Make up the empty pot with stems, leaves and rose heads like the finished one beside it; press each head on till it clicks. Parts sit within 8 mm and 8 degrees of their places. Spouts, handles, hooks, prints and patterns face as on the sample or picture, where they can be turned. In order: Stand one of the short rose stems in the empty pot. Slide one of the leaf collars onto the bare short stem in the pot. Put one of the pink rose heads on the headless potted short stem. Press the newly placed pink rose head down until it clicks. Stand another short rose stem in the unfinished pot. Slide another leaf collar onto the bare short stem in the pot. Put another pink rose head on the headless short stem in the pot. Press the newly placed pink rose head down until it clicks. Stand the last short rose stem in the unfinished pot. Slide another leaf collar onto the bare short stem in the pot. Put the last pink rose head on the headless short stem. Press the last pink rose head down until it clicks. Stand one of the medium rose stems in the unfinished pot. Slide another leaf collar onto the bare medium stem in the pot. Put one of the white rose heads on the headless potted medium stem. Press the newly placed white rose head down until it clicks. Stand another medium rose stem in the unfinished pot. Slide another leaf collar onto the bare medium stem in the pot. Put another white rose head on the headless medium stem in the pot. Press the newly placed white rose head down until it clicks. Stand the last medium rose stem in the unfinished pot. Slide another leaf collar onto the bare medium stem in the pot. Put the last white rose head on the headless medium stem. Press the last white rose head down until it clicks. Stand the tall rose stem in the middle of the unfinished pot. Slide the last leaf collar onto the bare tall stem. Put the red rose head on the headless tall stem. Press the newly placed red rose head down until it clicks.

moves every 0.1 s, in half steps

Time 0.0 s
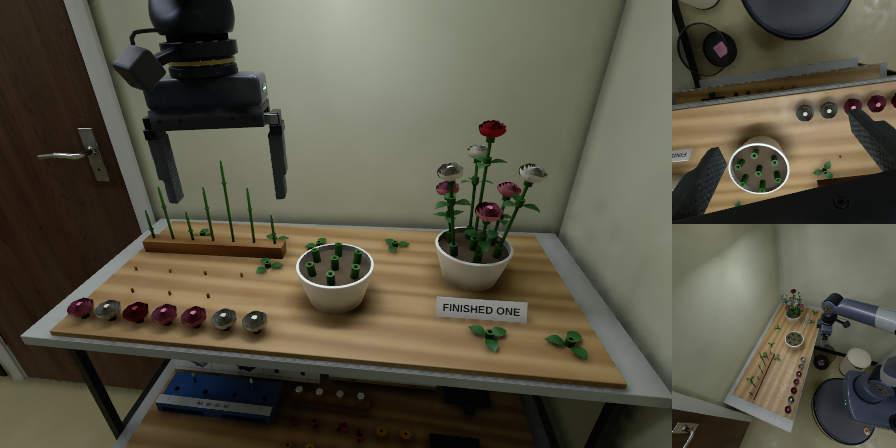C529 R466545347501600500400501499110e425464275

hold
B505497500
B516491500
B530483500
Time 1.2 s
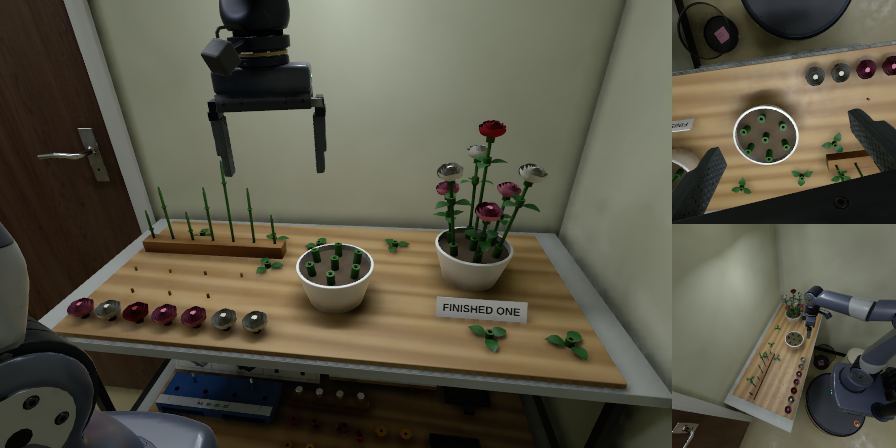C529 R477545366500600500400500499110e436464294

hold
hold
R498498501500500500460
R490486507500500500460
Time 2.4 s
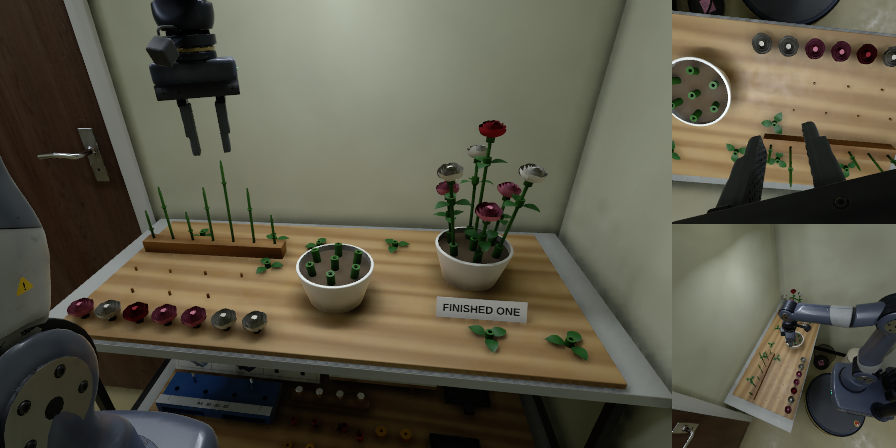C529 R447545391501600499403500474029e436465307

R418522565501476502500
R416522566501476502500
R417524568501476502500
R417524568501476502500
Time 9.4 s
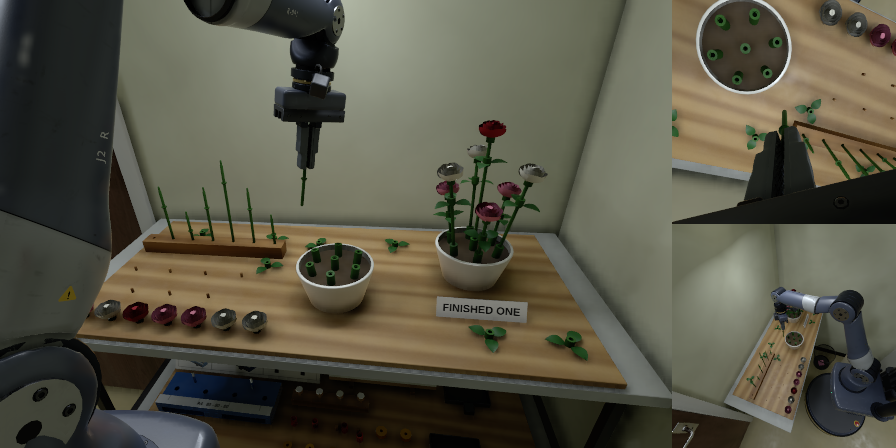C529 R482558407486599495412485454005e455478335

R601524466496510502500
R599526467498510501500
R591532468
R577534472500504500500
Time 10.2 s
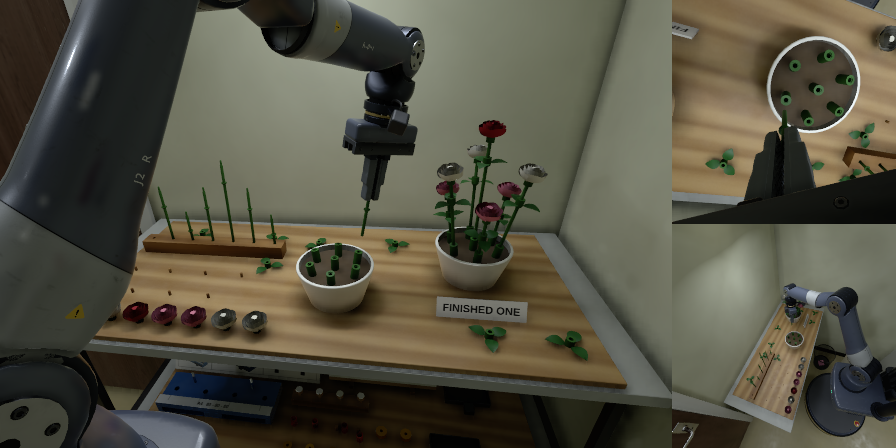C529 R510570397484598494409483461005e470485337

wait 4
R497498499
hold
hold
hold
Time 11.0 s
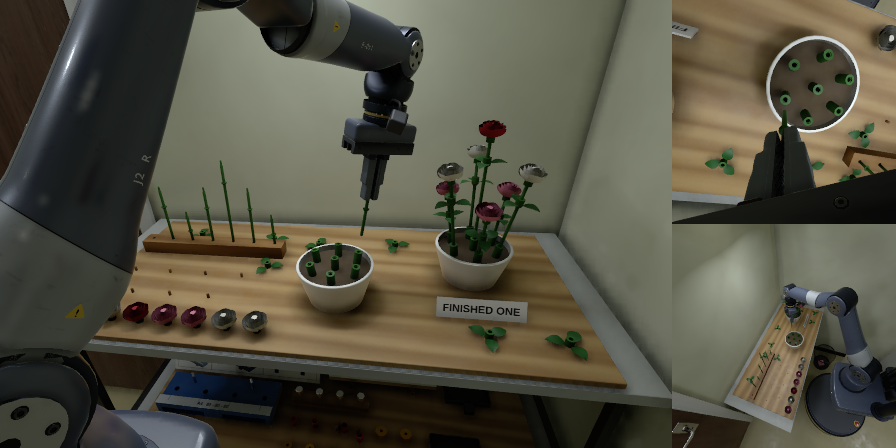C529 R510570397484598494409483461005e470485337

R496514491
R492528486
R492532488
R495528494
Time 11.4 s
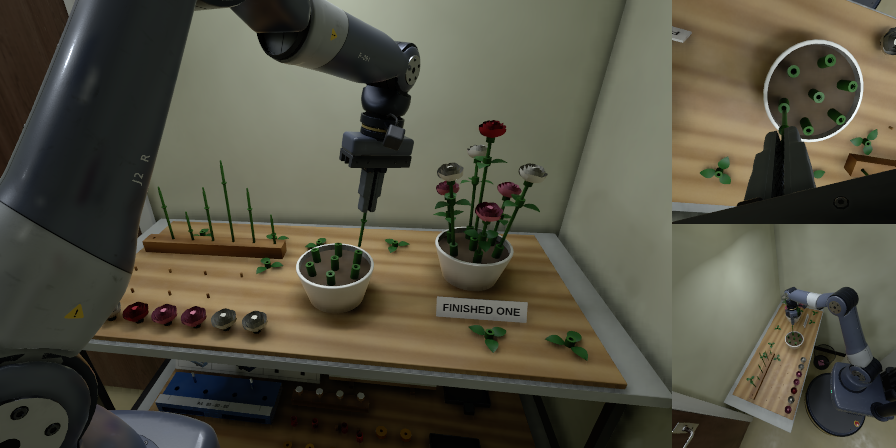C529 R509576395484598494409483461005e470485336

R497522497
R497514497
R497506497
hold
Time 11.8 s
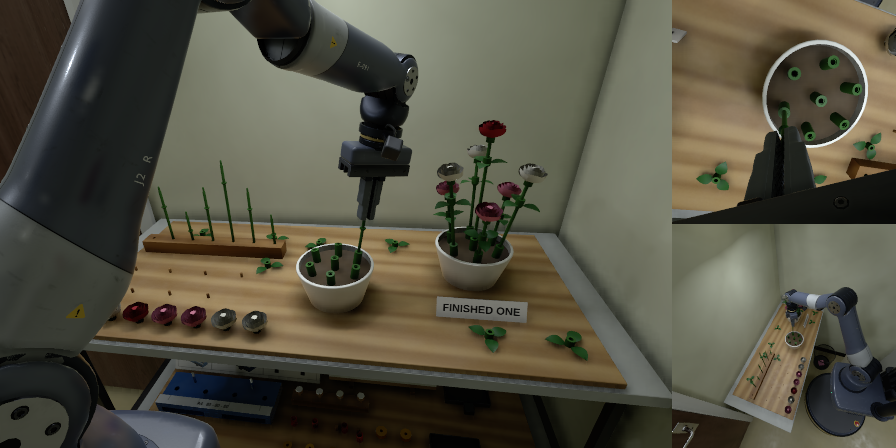C529 R508579395484599494409483461005e470485337

hold
R497512499498500501500
R495524498
R495526498
R497518497
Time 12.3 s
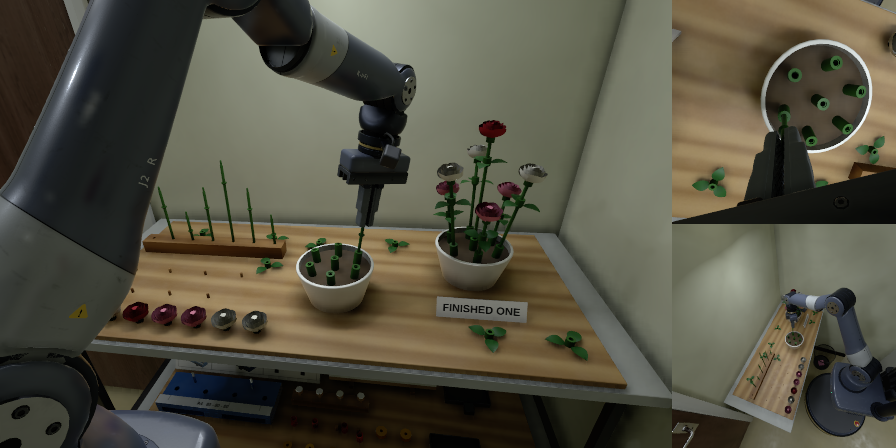C529 R508583395484598493409482462005e471486338

R497510499
R497502499500500500517
hold
R499500498
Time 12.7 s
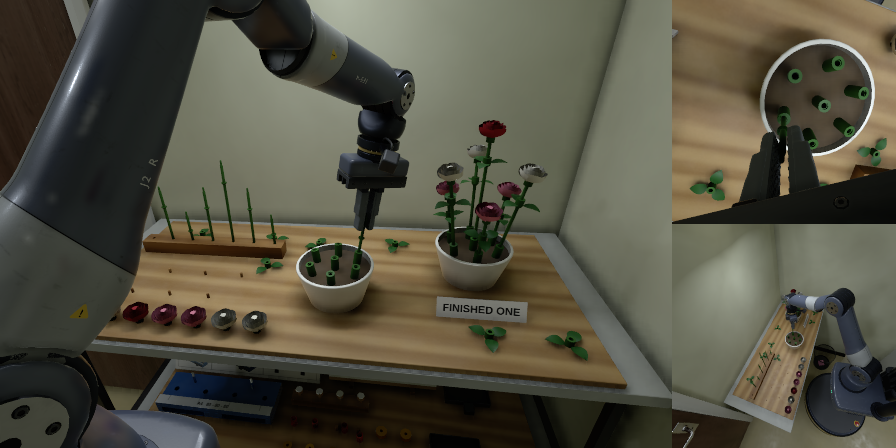C529 R507584395484598493409482462014e471487339

hold
hold
hold
R503480501
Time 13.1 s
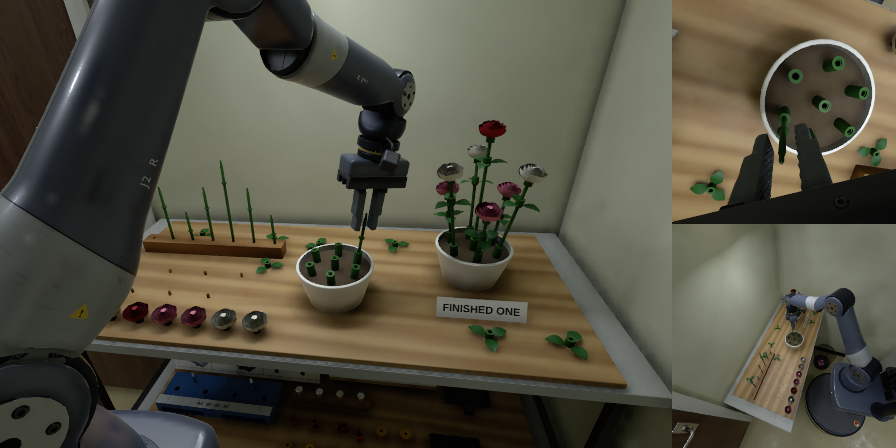C529 R507584395484598493409482462022e471487339

R505462502
R506448504
R502446510499502498500
R490464526499504498500
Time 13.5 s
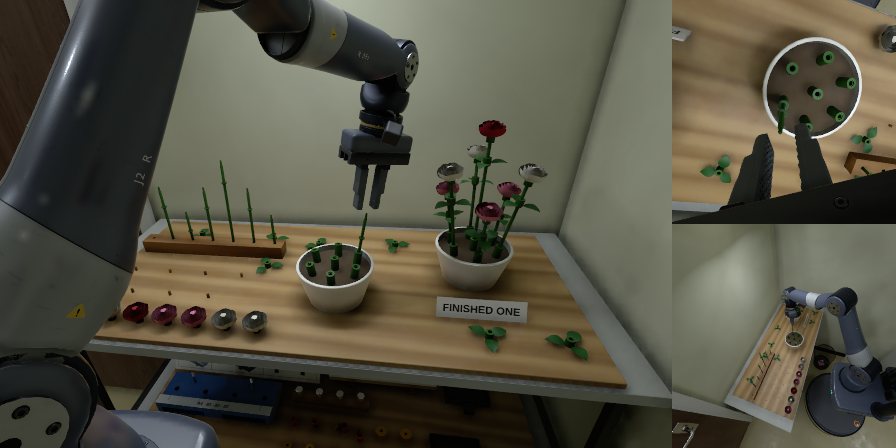C529 R508573397484599493409483463022e470485337

R477492546500508496503
R464522562501514493500
R455540571500518491500
R451550572502520490500
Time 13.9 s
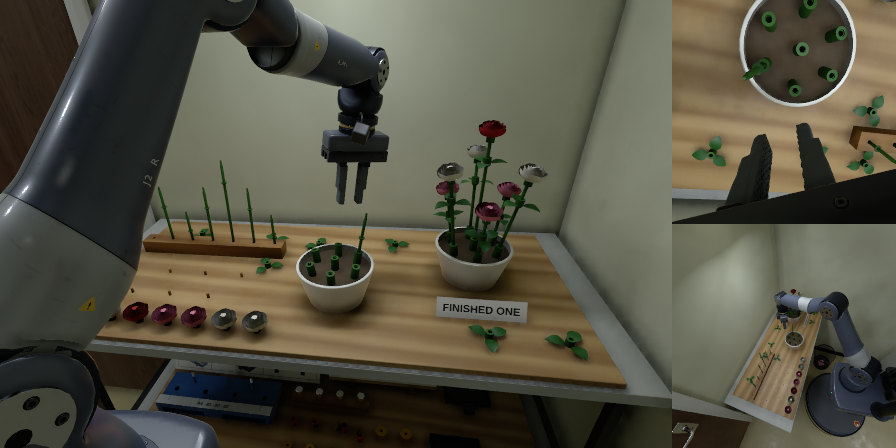C529 R500579411489599494405488473025e467489344

R453552571502520490500
R454556569503520492500
R456560568505522491500
R456564563505522491500
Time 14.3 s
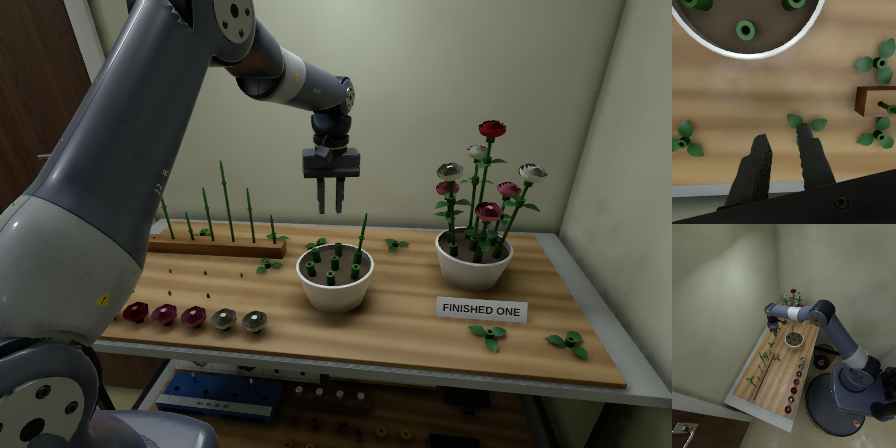C529 R490592426495600498401495488025e463497355

R462566557503520492500
R470568546504516494500
R479564531504512494500
R489548516
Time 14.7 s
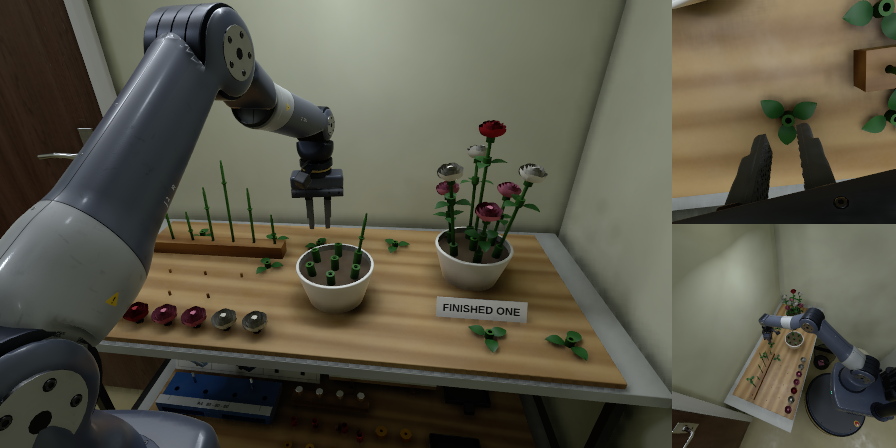C529 R485606435500600500400500499025e460507364

R495530504
R499514498
hold
hold
hold
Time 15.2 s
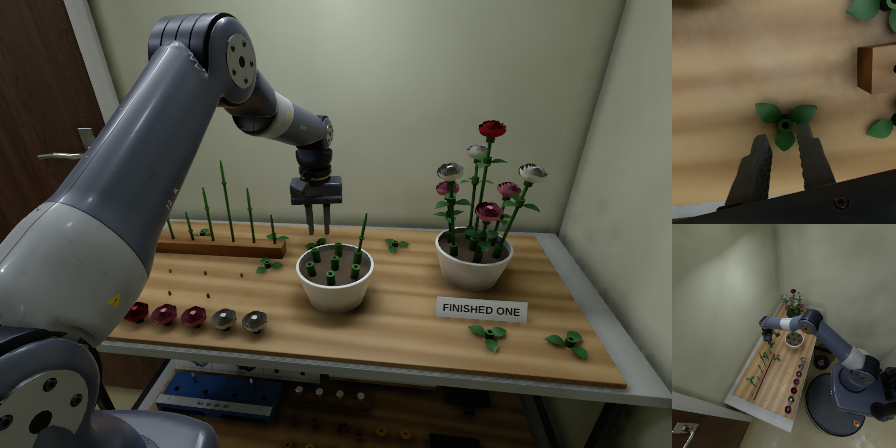C529 R484609436500600500400500499025e460509365

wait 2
R502498499
hold
R501498497
hold
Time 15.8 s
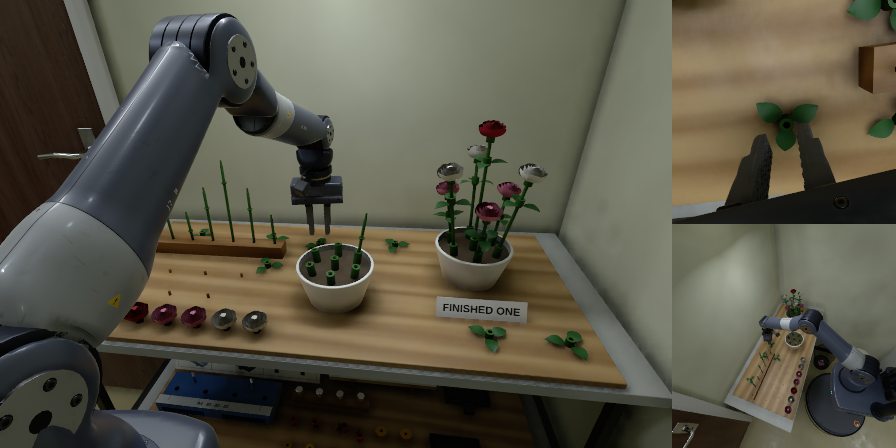C529 R485609436500600500400500499025e460509365

hold
R498510496
R496520495
R496524495
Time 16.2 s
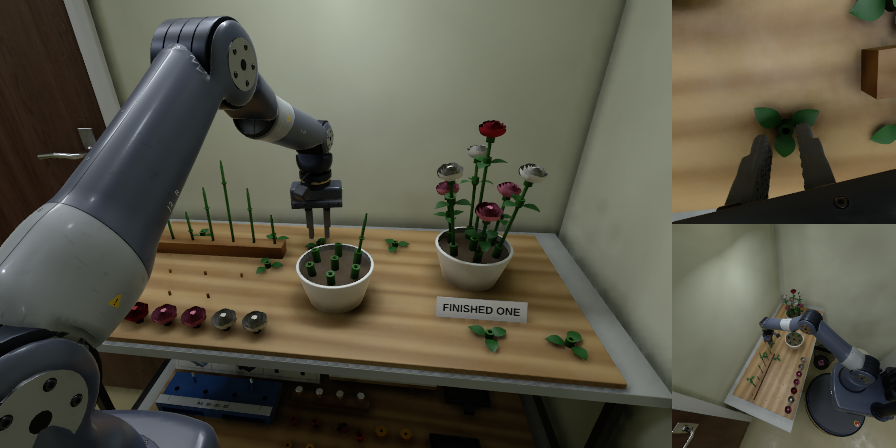C529 R484612435500600500400500499025e460510366

R497522497
R499518498
R499512498
hold
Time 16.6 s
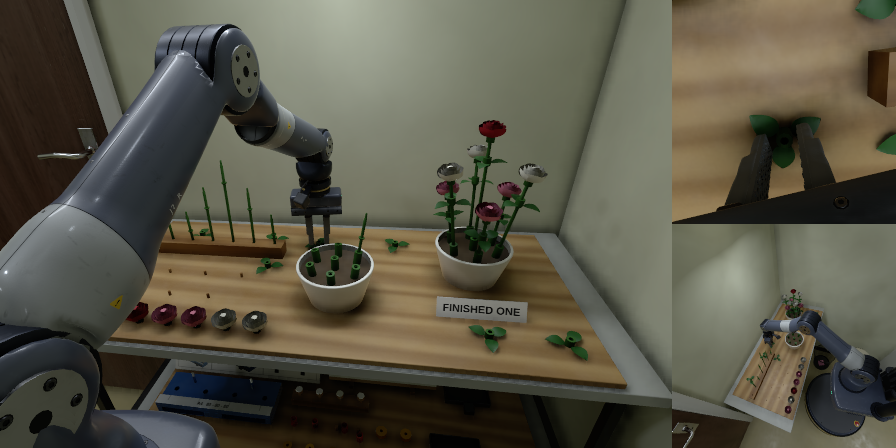C529 R484616435500600500400500499025e460512367

R499500498
R499498498500500500484
hold
hold
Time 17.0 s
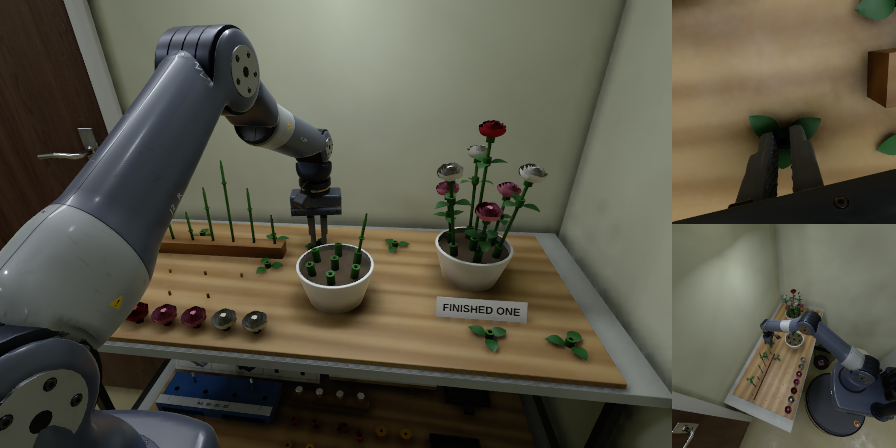C529 R484616435500600500400500499013e460512367

hold
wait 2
R501480497500502500500
R504456494501504502500
R511434484500514504500
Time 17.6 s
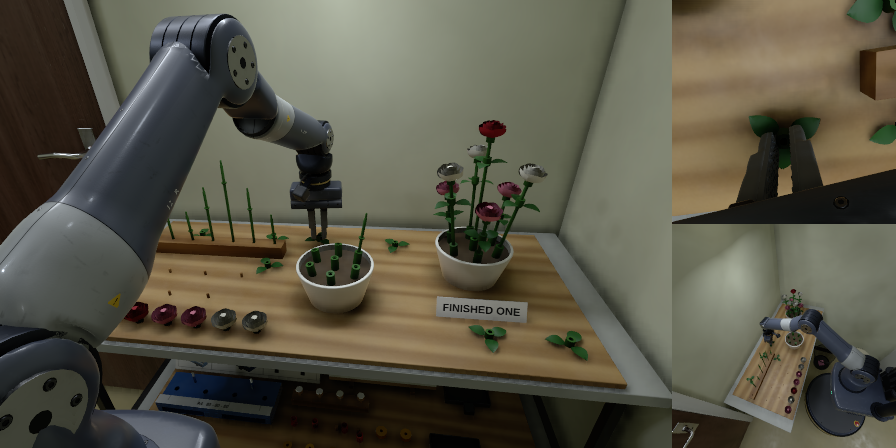C529 R484612435500600500400500500013e460509365

R516420473498526505500
R523418463494534507500
R529424456494536507500
R535428451494536507500
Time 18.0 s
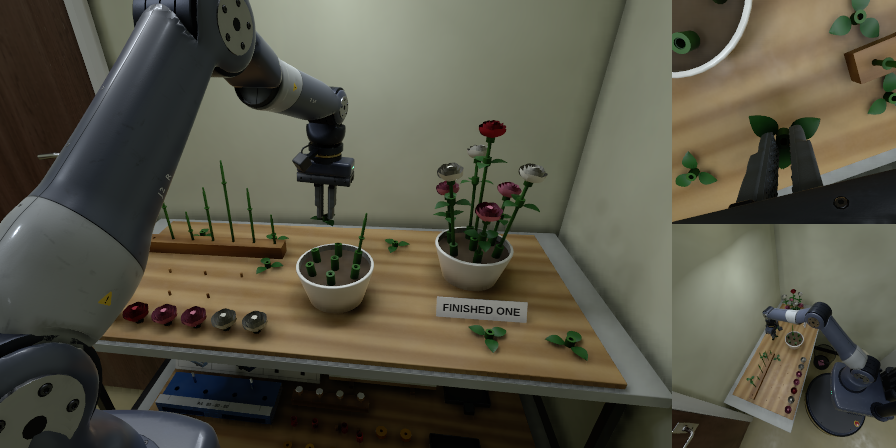C529 R489595428495600498403495523013e462500358

R537432446494536507500
R540436443493536508500
R540440443493534508500
R542440442492534506500
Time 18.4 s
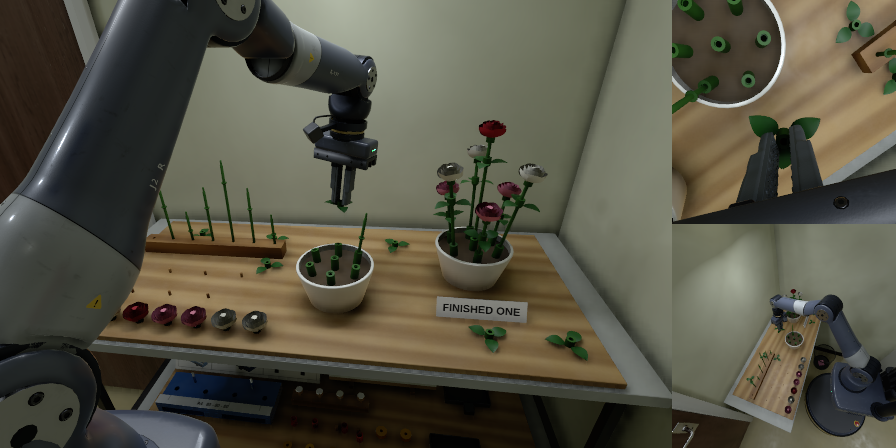C529 R499579415488599496415492551013e466492349

R542442442492536506500
R543444439492536506500
R541448440492534506500
R536460444493524503500
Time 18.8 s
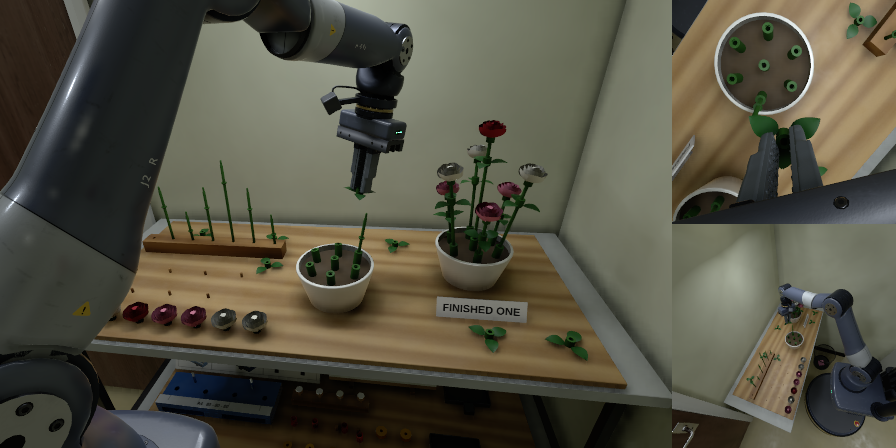C529 R508568402482598494431492572013e469487340

R529472452495516502500
R517492468
R505510482
R501512493499502498500
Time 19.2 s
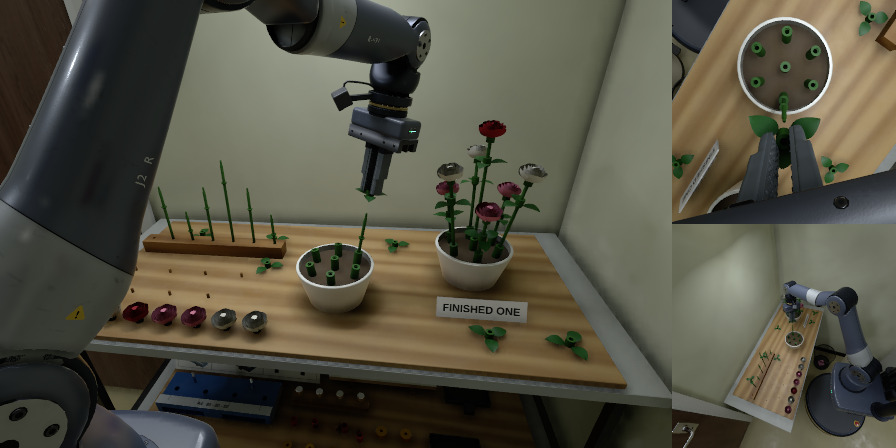C529 R511567397481598493435493576013e471485337

hold
R499498498500500500500
hold
R499502498
R497514499
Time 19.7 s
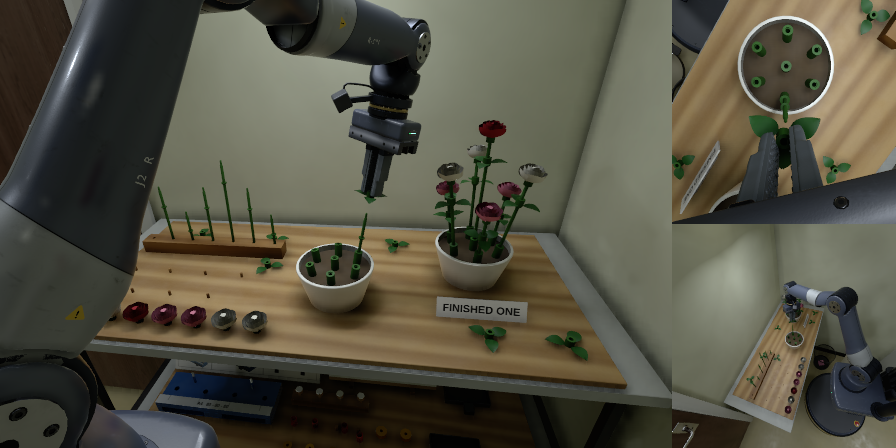C529 R511568396481598493435493576013e471485337

R493526499
R493530499
R495526498
R495520498
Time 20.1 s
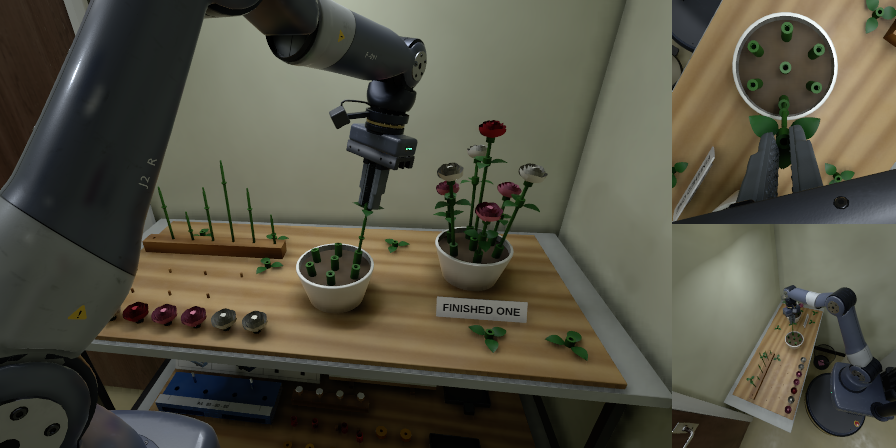C529 R510574396481598493435493576013e471486338

R497514497
hold
hold
hold
R497516497
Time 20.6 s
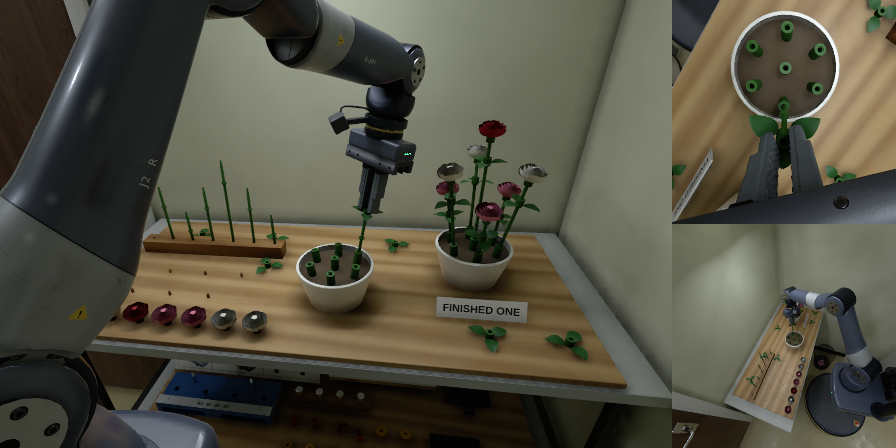C529 R510576396481598493435493576013e471486338

R492534497
R489542496
R491542495
R494532496
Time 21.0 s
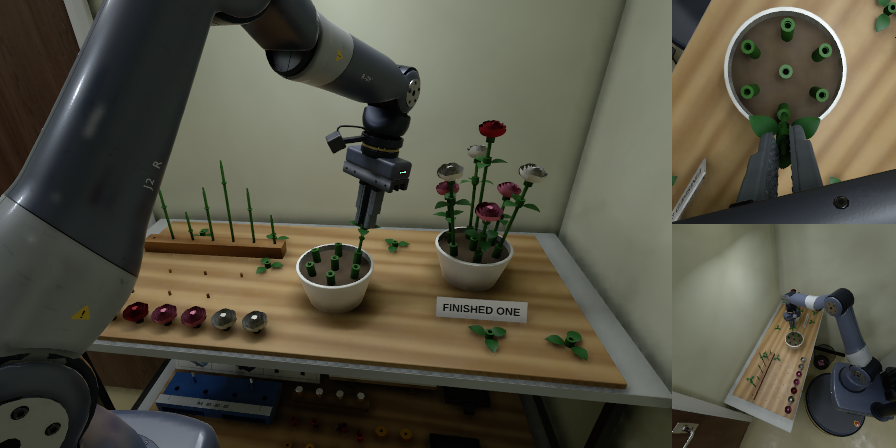C529 R508583395481598493435493576013e472488339

R497520497
R497508499
R499502498500500500512
hold
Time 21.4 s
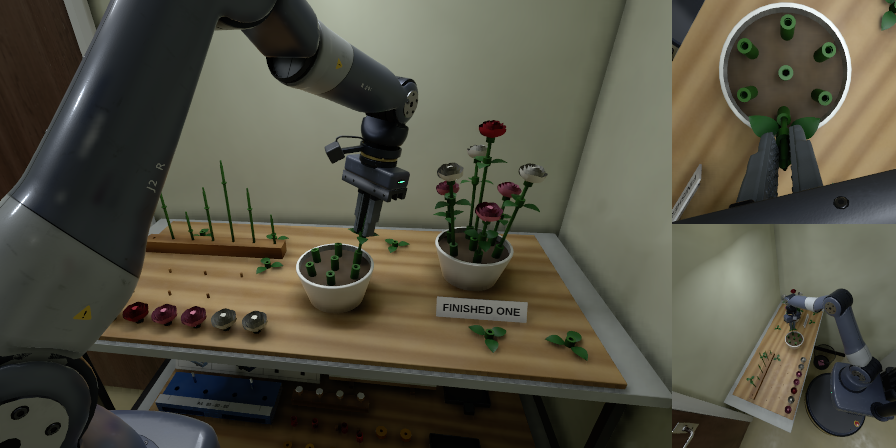C529 R507587395481598493435493576013e472488340

hold
hold
hold
hold
R502480499
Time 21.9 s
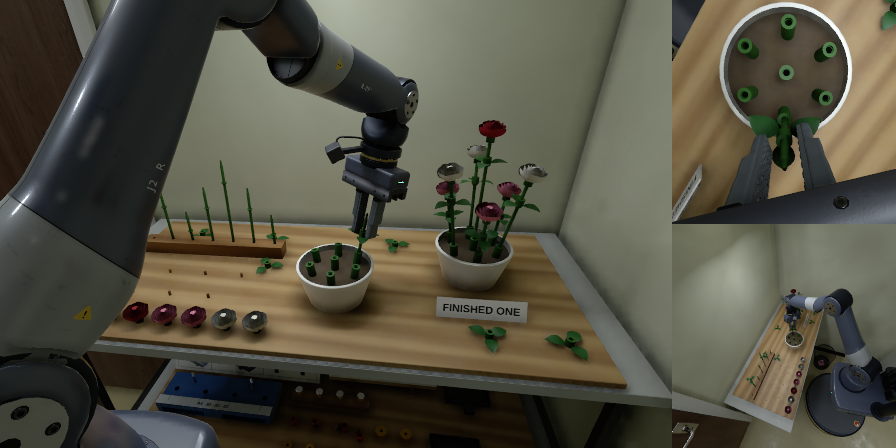C529 R507587395481598493435493576025e472489340

R505458502
R510438502
R510432502
R495440498500502500500
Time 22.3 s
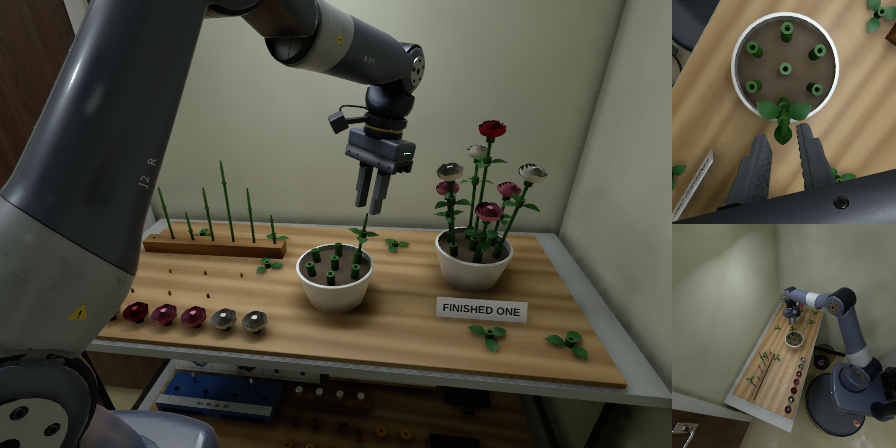C529 R509574396481598493435493576025e471486338

R474460490499506498529
R443484481498514496500
R419504475498522495500
R407518469497530493500
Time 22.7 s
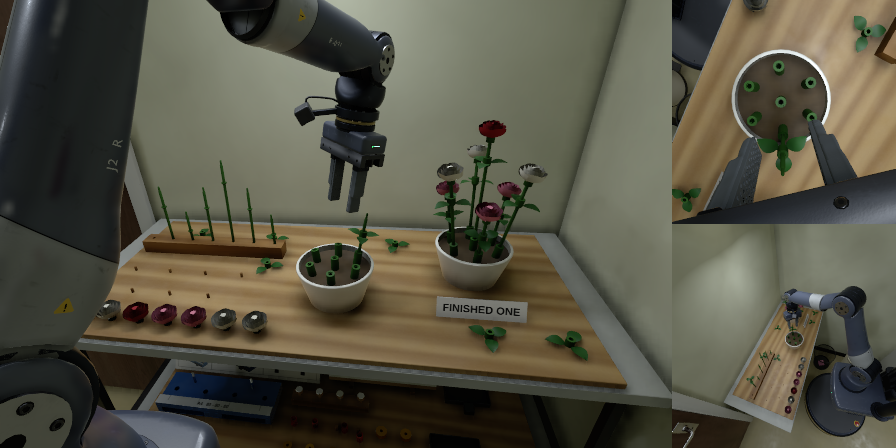C529 R499571393483598493443496582044e463479332

R405526468499534492500
R407530469499534492500
R405532470499534492500
R405534470499534492500
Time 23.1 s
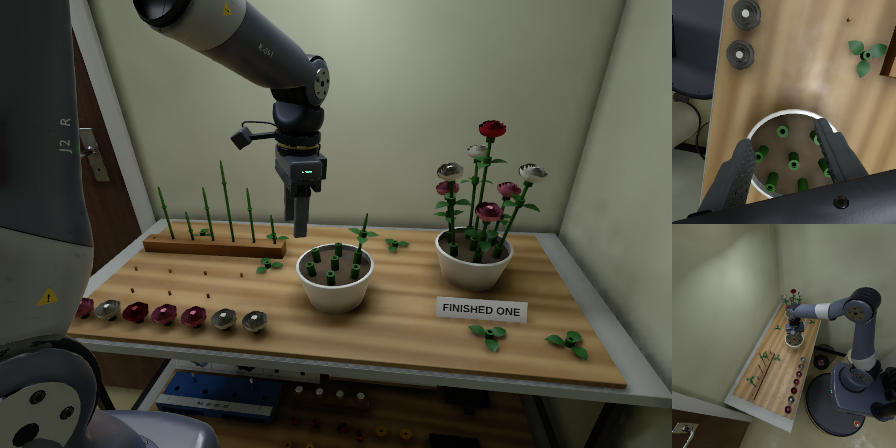C529 R475578386489599496469500595054e452472325

R410534470499536494500
R410534470499536494500
R410536470499534494500
R413538471499534494500
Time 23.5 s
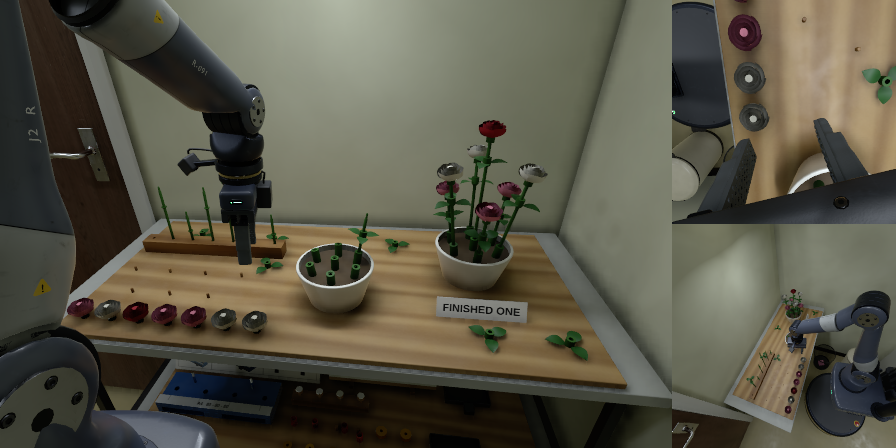C529 R455586379494600498494502600054e443469321

R413542471501536493500
R415546472501536493500
R418552473502534495500
R434556479501526497500
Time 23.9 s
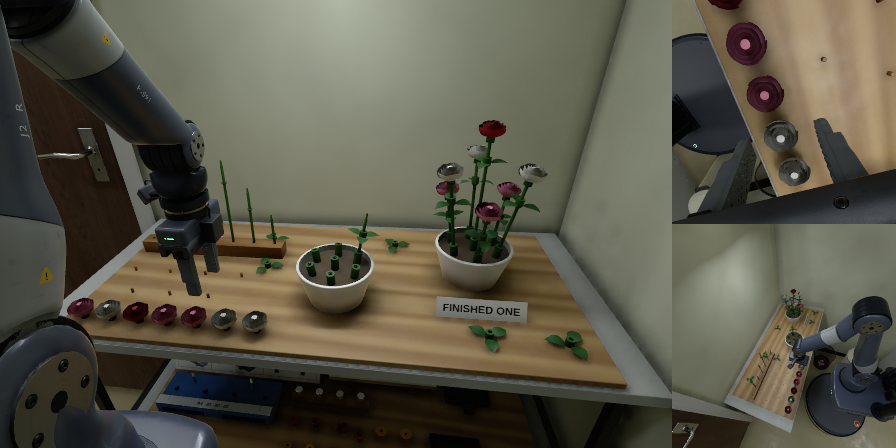C529 R437597374499600500519500598054e436469322

R451556483501518497500
R474544492
R489530496
R500514500
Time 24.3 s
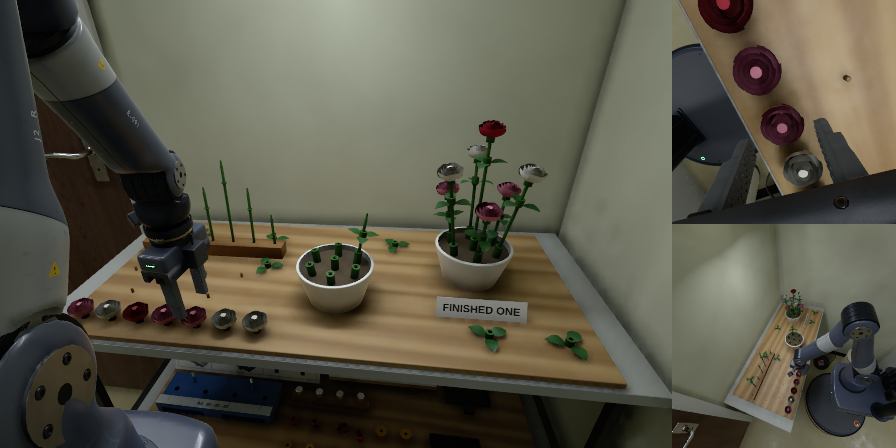C529 R432606372500600500525500597054e433472330

R502504499
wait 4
R500500500
R501500502
hold
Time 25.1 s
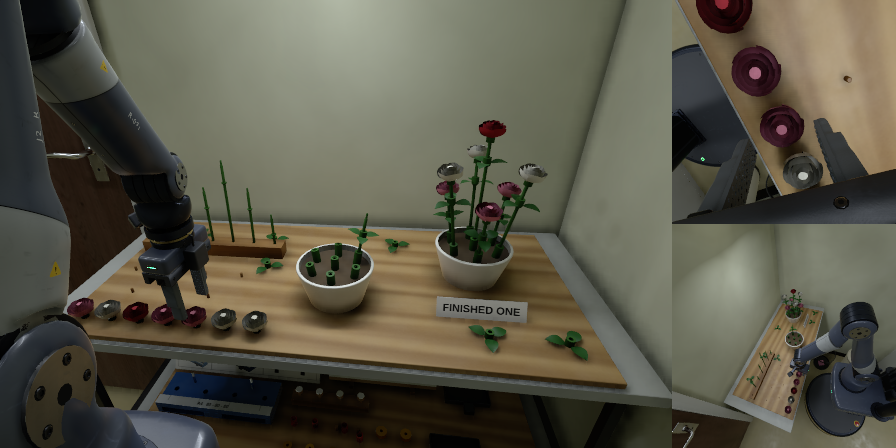C529 R432606372500600500525500597054e433473330

hold
hold
R498514496
R498528495
R500536496
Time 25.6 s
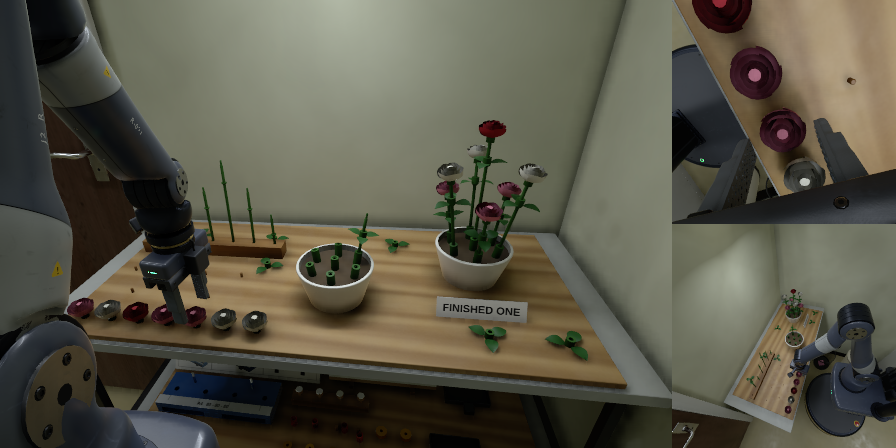C529 R432609372500600500525500597054e433474333

R501534497
R501526497
R499516498
R500508500
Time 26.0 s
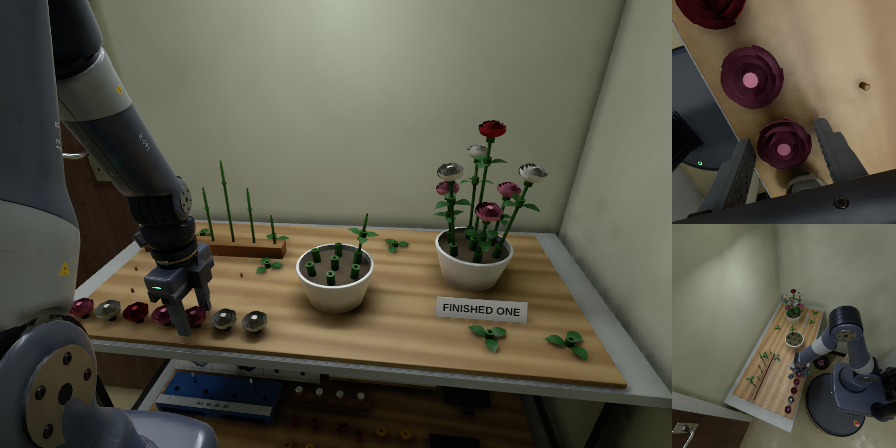C529 R432615372500600500525500597054e433477339

hold
hold
R501498497500502500478
hold
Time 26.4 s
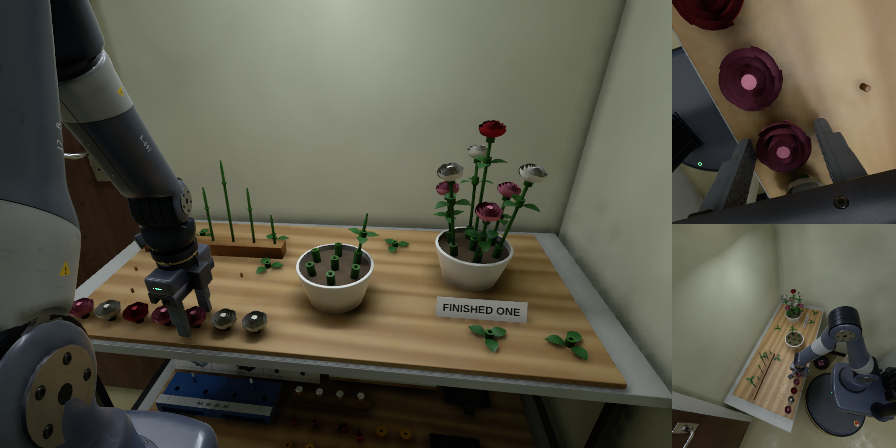C529 R432615372500600500525500597049e433478339

hold
hold
hold
hold
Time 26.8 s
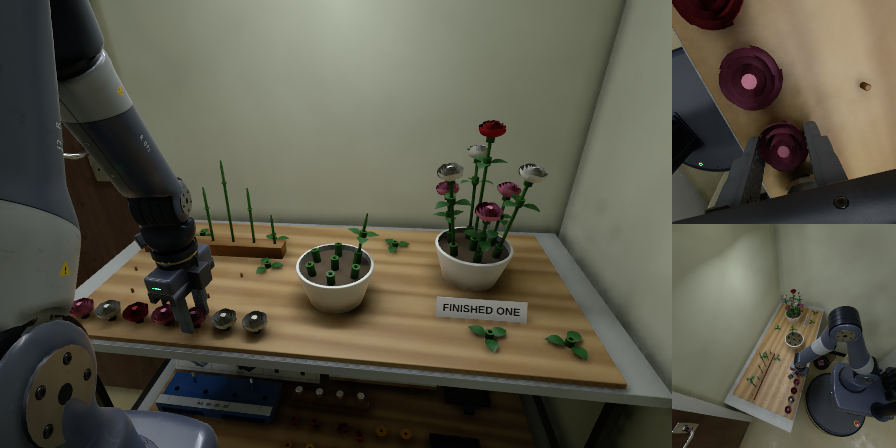C529 R432615372500600500526500597035e433478339

hold
hold
R502480499
R502454499
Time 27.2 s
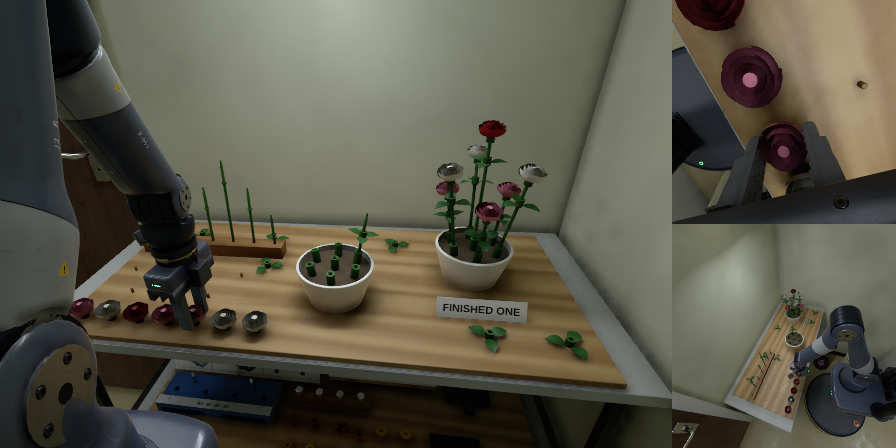C529 R432612372500600500525500597034e433477338

R504426500
R513408501
R536406508499502503500
R560416517498504505500
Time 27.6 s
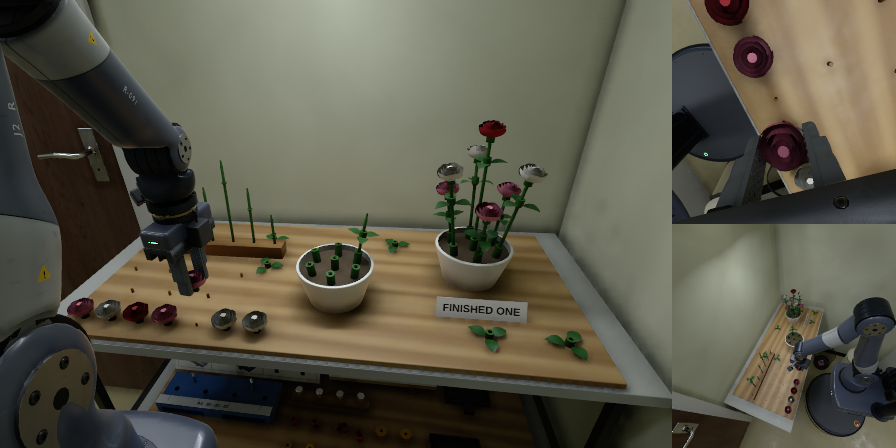C529 R437594373499600500526500596034e435469321

R579428524497504508500
R587438527497504508500
R592448529496504506500
R594454528496504506500
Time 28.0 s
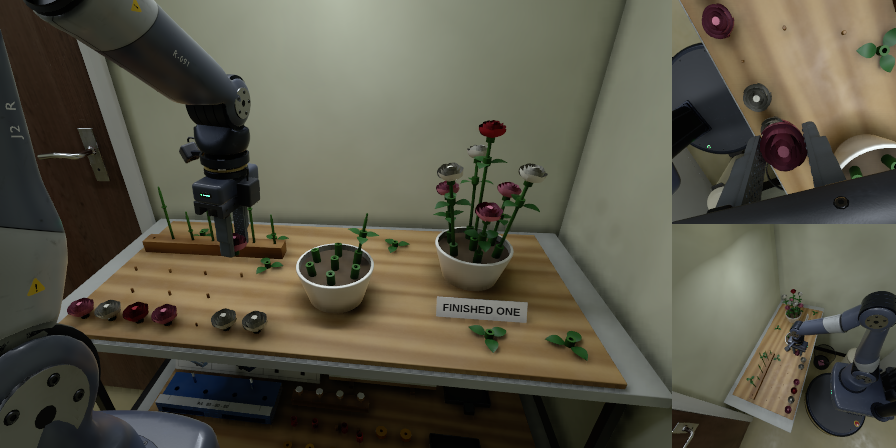C529 R456581379493600498529504595034e441468317

R596460529496504506500
R599462530495504504500
R599462530497504503500
R599462530498504505500
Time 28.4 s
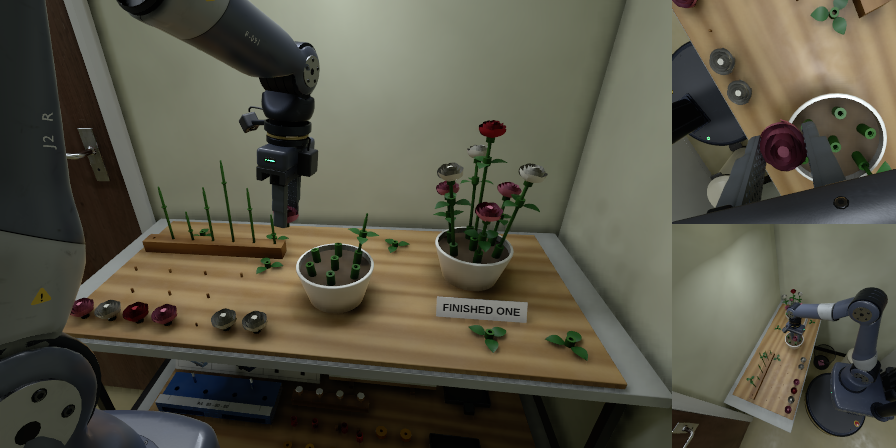C529 R477572386488599495532508594034e449471322

R599464530496506506500
R599466530496506506500
R598470528498504505500
R596472529497504503500
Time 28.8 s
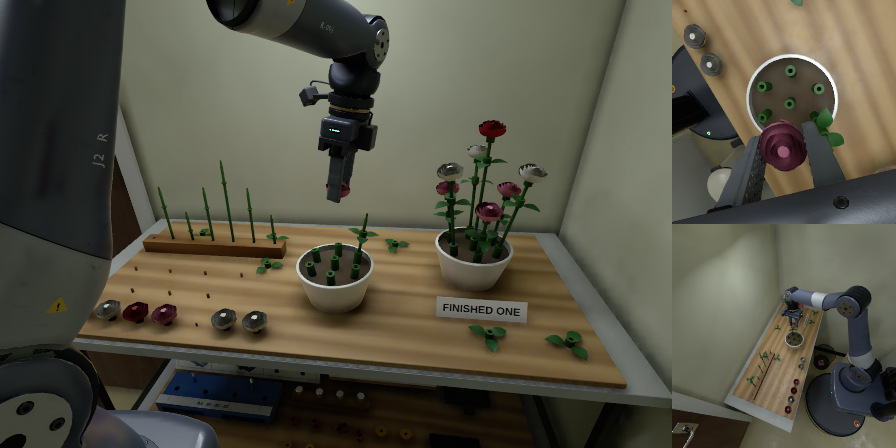C529 R499565392483598493535512593034e461477330

R586480525497502503500
R571488521499502503500
R542504512
R518514505
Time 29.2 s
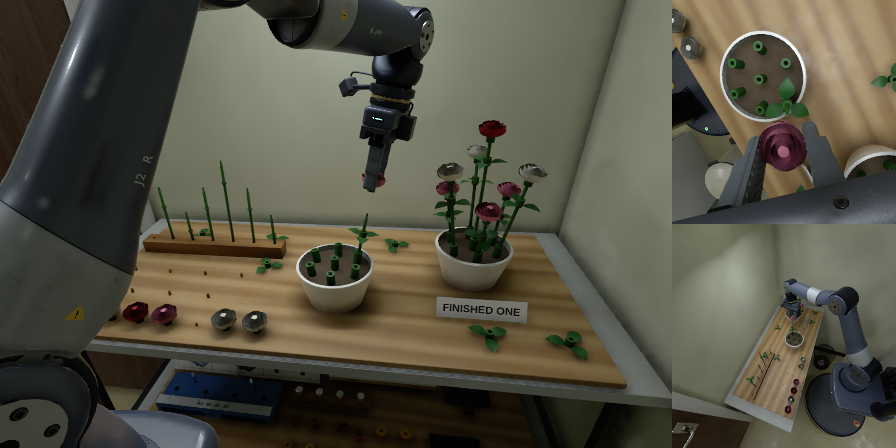C529 R512565396481598493536514592034e471485336

R503512501
hold
hold
R499498498
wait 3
